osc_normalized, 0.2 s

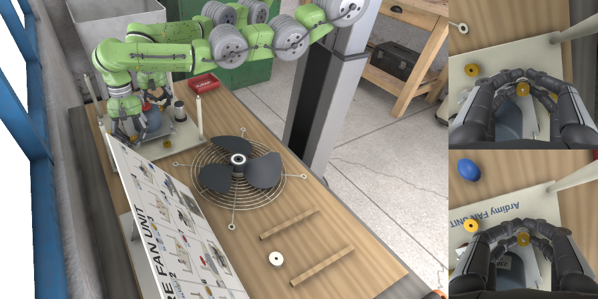R 592 -7 57, -8 -16 -98, -99 13 6, 0, tips 18 -9 143, 18 6 142, -18 18 146, -18 -18 146. L 705 163 56, 2 16 -99, 99 -12 0, 2, tips 18 11 144, 18 -7 143, -18 -18 146, -18 18 147. Base. Camera 671 859 630, -26 -67 -69, -94 35 1

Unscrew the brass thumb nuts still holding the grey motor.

[0.003, 0.004, 0.000, 0.007, -0.015, 0.033, 0.61, 0.000, -0.030, 0.014, 0.000, 0.036, 0.014, 0.000, 0.045, 0.019, 0.000, -0.040, 0.019, -0.001, -0.006, 0.001, -0.003, -0.002, 0.033, 0.61, 0.000, 0.017, 0.006, 0.000, -0.029, 0.009, 0.000, -0.034, 0.007, 0.000, 0.033, 0.007, 0.000, 0.000, 0.000]
